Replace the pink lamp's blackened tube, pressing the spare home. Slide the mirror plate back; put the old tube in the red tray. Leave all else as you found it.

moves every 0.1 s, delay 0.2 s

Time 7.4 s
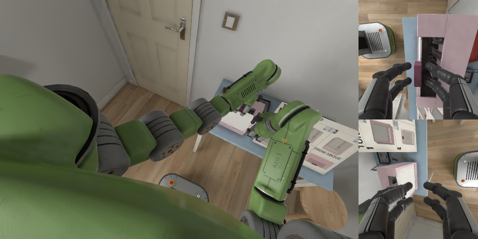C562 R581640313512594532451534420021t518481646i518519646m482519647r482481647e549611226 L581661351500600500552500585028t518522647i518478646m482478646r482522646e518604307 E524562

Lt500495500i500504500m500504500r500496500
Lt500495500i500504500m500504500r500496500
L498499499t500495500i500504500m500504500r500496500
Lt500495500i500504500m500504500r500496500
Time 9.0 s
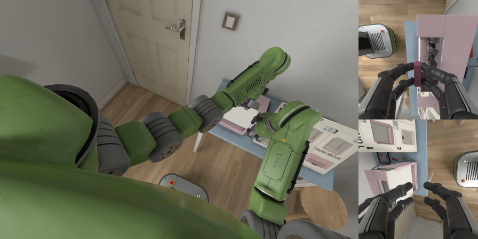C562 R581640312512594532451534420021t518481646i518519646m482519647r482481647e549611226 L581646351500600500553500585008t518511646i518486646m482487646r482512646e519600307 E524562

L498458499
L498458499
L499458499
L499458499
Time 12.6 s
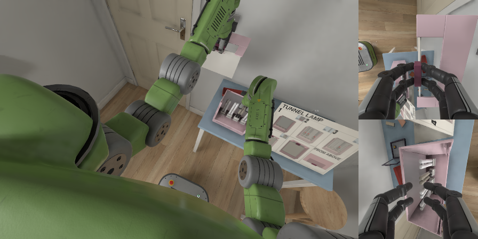C562 R593663360522591536454542422022t518481646i518519646m482519647r482481647e559614263 L547606401514596523551473582008t519511646i518486646m482487646r482512646e499577327 E524562

R501522499
R499518498
R499517498
R499515499
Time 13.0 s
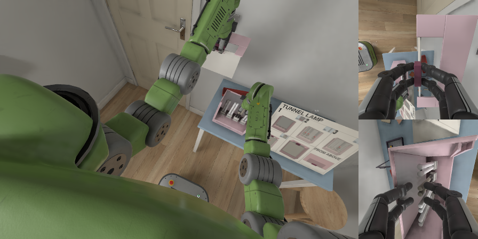C562 R595672361522591536454542422022t518481646i518519646m482519647r482482647e560616264 L547606401514596523551473582008t519511646i518486646m482487646r482512646e499577327 E524562

R500509499
R500502499
hold
hold
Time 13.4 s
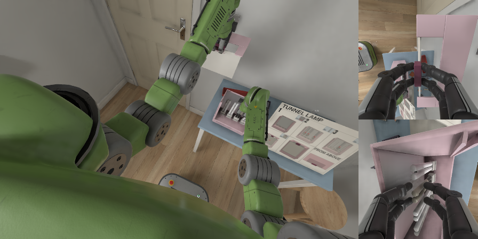C562 R595677361522591536454542422022t518481646i518519646m482519647r482481647e560618264 L547606401514596523551473582008t519511646i518486646m482487646r482512646e499577327 E524562

hold
hold
R499499499
R499498498
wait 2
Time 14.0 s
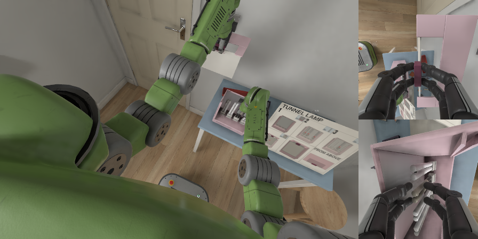C562 R595677361522591536454542422022t518481646i518519646m482519647r482481647e560618264 L547606401514596523551473582008t519511646i518486646m482487646r482512646e499577327 E524562

hold
R500499500500499500500t500504500i500496500m500495500r500505500
hold
R500500500t500504500m500495500r500505500
Rt500504500i500496500m500495500r500505500
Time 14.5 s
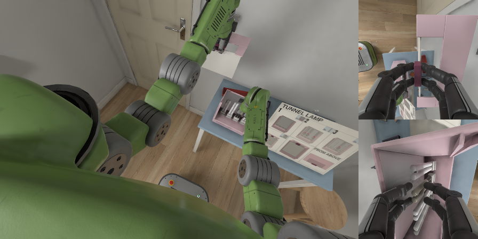C562 R595677361522591536454542422021t518482646i518519646m482519647r482482647e560618264 L547606401514596523551473582008t519511646i518486646m482487646r482512646e499577327 E524562

Rt500504500i500496500m500495500r500505500
Rt500504500i500496500m500495500r500505500
Rt500504500i500496500m500494500r500505500
Rt500504500i500496500m500495500r500505500
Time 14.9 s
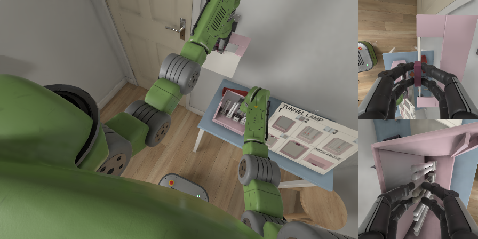C562 R595677361521591536455542421010t518487646i518514646m482512647r482488647e560618264 L547606401514596523551473582008t519511646i518486646m482487646r482512646e499577327 E524562

Rt500504500i500496500m500495500r500505500
Rt500504500i500496500
Rt500499500i500495500m500499499
Rt500505498i500493497m500491496r500509496
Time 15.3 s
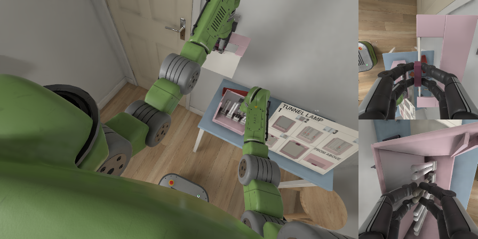C562 R595677361521591536455542422001t518492647i518509647m482507647r482493647e560618264 L547606401514596523551473582008t519511646i518486646m482487646r482512646e499577327 E524562

Rt500514493i500481490m500478488r500521488
Rt500519490i500476485m500472484r500527483
R499498499
R499493499i500478487r500527484
R499487499
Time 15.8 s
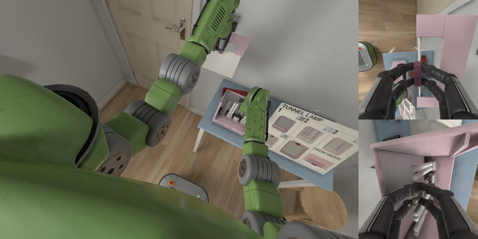C562 R595678361521591536454542421000t519496645i518505645m482505646r482495646e560618264 L547606401514596523551473582008t519511646i518486646m482487646r482512646e499577327 E524562

R499481499t499517491i500476486m500472483r500528483
R499481498t499517490i500475485m500471482r500529482
R500481498t499518490
R500481499t499518489i500474484m500470481r500530481
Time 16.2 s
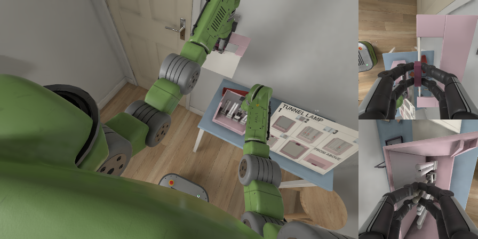C562 R595672361521591537455542422000t519495646i518505645m482505646r482495646e560617264 L547606401514596523551473582008t519511646i518486646m482487646r482512646e499577327 E524562

R500488499500500500500t499519489
Ri500473483m500469480r500531480
Rt499520488m500468479
Ri500472482r500532479
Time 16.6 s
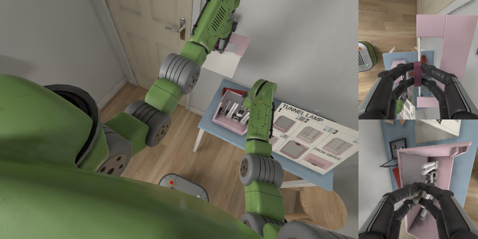C562 R595667361521591537455542422000t519495645i518505645m482505646r482495646e560615264 L547606401514596523551473582008t519511646i518486646m482487646r482512646e499577327 E524562

R499497498t499521487i500471481m500467478r500533478
R499489498m500466477r500533477 Lt500473484i500535479r500469482
R499480496500500501500t499522487i500470480r500534477
R497476487500501503500t499522486m500465476r500534476
R494477476499501506500i500469479r500535476
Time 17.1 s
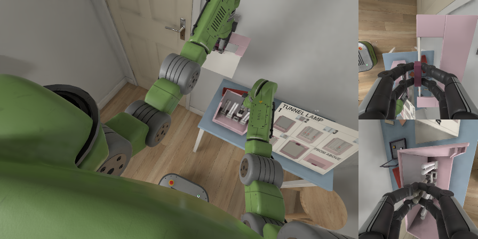C562 R595665361521591536455542422000t519495645i518505645m482505646r482495646e560615264 L547606401514596523551473582008t519511646i518486646m482487646r482512646e499577327 E524562

R493475463498502509500
R494471455498502510500
R501468450498499508500
R510466449497496504500e502494476
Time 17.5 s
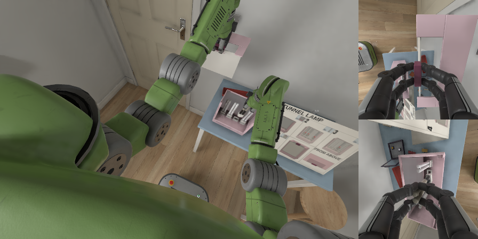C562 R593655352515592536450538422000t519495645i518505645m482505646r482496646e559613257 L547606401514596523551473582008t519511646i518486646m482487646r482512646e499577327 E524562

R521465453496491498500e505496483
R531466459496488493500
R538466464496487489500
R542465467495487487500
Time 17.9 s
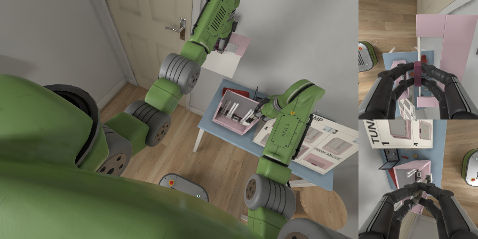C562 R596641333509594534453534419000t519495645i518505645m482505646r482496646e560612247 L547606401514596523551473582008t519511646i518486646m482487646r482512646e499577328 E524562

R544465471494489486500
R546466475494491486500
R546467477494495490500
R543468479495499496500
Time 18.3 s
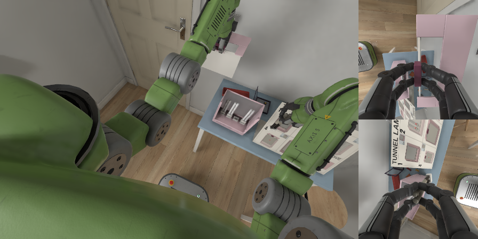C562 R613627319518593531474535410000t519495645i518505645m482505646r482496646e562605244 L547606401514596523551473582008t519511646i518486646m482487646r482512646e499577327 E524562

R533475483496502500500
R521483487497503501500
R509491492
Re511510510
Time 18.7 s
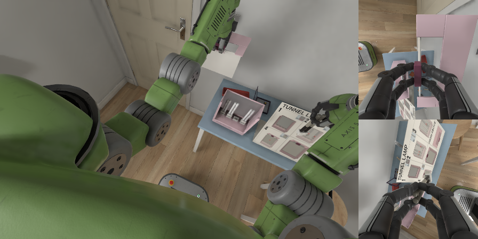C562 R631615311524593526480531407000t519495645i518505645m482505646r482496646e571599247 L547606401514596523551473582008t519511646i518486646m482487646r482512646e499577327 E524562

R498498499500500500500
hold
Re507514508
R499500499
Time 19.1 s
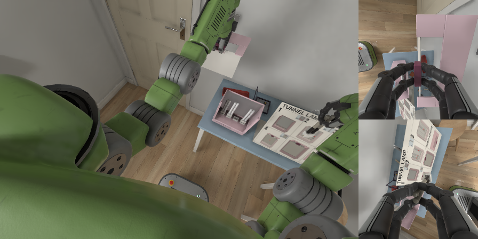C562 R633613309524594524478530407000t519495645i518505645m482505646r482496646e573597248 L547606401514596524551473582008t519511646i518486646m482487646r482512646e499577327 E524562

hold
E493499
E471495
E439490
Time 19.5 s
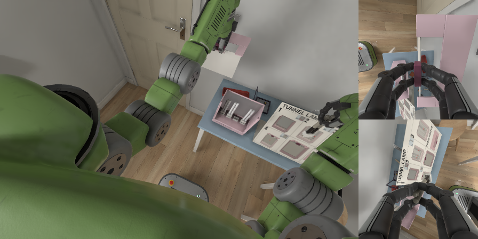C562 R633613309524594524478529407000t519495645i518505645m482505646r482496646e573597248 L547606401514596523551473582008t519511646i518486646m482487646r482512646e499577327 E524562

E404484
E376479
E360476
E358475
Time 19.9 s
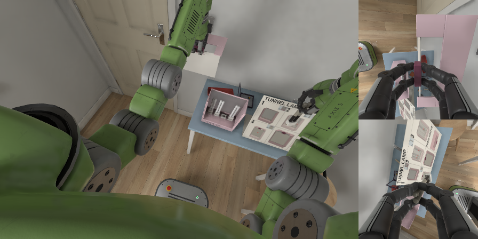C560 R616613333519594528496530405000t519495645i518505645m482505646r482496646e569597262 L513606407509596526534473590008t519511646i518486646m482487646r482512646e481577325 E513560

E370478
E395482
E431488
hold
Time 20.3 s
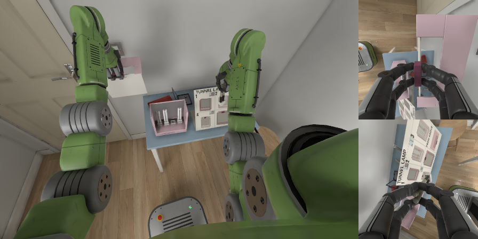C554 R533615382498594534554529421000t519495645i518505645m482505646r482496646e538599296 L406608380492596526473473592008t519511646i518486646m482487646r482512646e430579294 E476554

hold
hold
hold
hold
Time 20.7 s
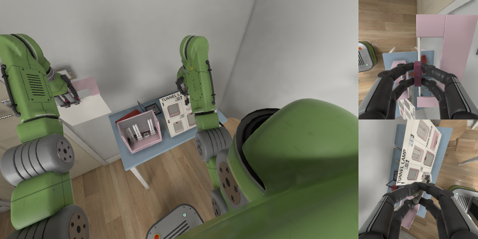C552 R506616385492594533567530432000t519495645i518505645m482505646r482496646e526600302 L382609361488596524458473586008t519511646i518486646m482487646r482512646e420580281 E466552

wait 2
B501498503
B504494511
B507488522
B511482532
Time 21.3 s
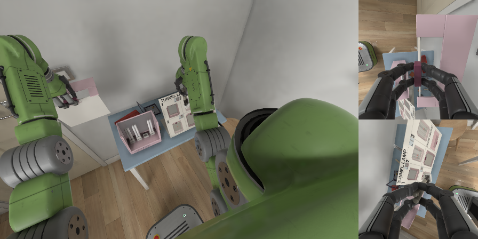C552 R505616385492594533567530432000t519495645i518505645m482505646r482496646e526600302 L382609360487596524457473586008t519511646i518486646m482487646r482512646e420580281 E466552

B515477542
B518472551
Lt500473483m501533481r501469483 B521468560
B524463567
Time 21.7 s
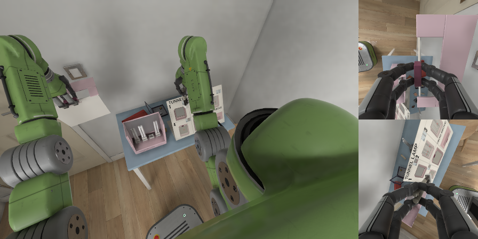C552 R505616386492594533567530432000t519495645i518505645m482505646r482496646e526600301 L381609361487596524457473586008t519511646i518486646m482487646r482512646e420580282 E466552

B526461572
B528459577
B530457582
B530455584
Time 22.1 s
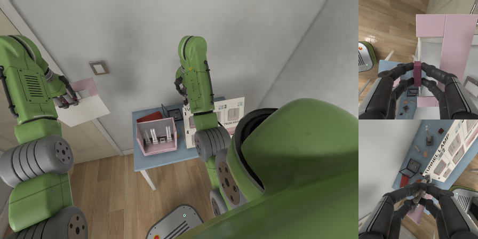C552 R505616386492594533567530432000t519495645i518505645m482505646r482496646e525600302 L381609361487596524457473586008t519510646i518486646m482487646r482512646e419580281 E466552

B530455584
B531455584
B530457581
B528459577
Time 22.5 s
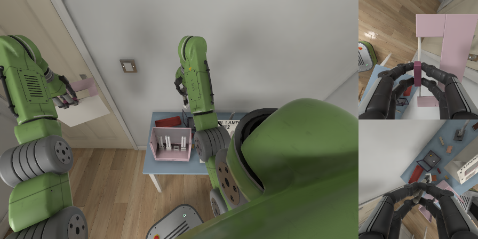C552 R505616385492594533567529432000t519495645i518505645m482505646r482496646e526600299 L381609360487596524457473586008t519510646i518486646m482487646r482512646e420580281 E466552

B526461573
B524464567
B522468560
B518472551
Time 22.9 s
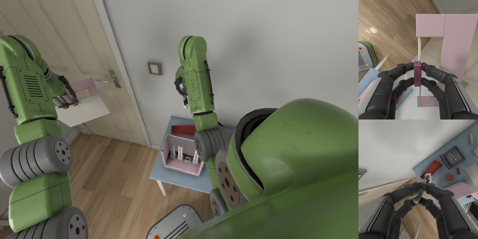C552 R505616385492594533567529432000t519495645i518505645m482505646r482496646e526600299 L381609360487596524457473586008t519510646i518486646m482487646r482512646e420580280 E466552

B514477542
B511482533
B508488523
B504493512
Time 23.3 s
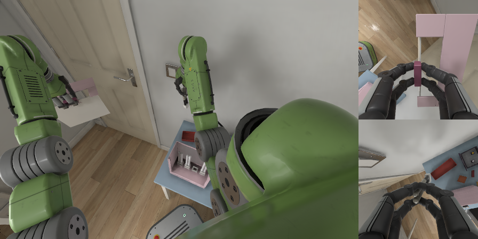C552 R505616385492594533567529432000t519495645i518505645m482505646r482496646e525600301 L381609360487596524457473586008t519510646i518486646m482487646r482512646e419580280 E466552

hold
hold
hold
hold
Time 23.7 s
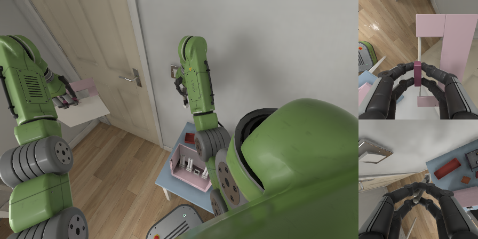C552 R505616385492594533567529432000t519495645i518505645m482505646r482496646e525600301 L382609360487596524457473586008t519510646i518486646m482487646r482512646e420580280 E466552

hold
R501501499
R504507498500499500500
R508516496500497499500
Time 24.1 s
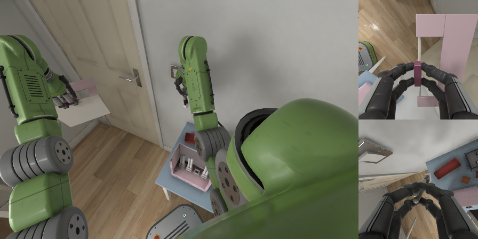C552 R505616385492594533567530432000t519495645i518505645m482505646r482496646e525600302 L382609360487596524457473586008t519510646i518486646m482487646r482512646e420580281 E466552

R515530493500493496500
R520540491499489492500
R523548491496486488500
R523551492493485484500
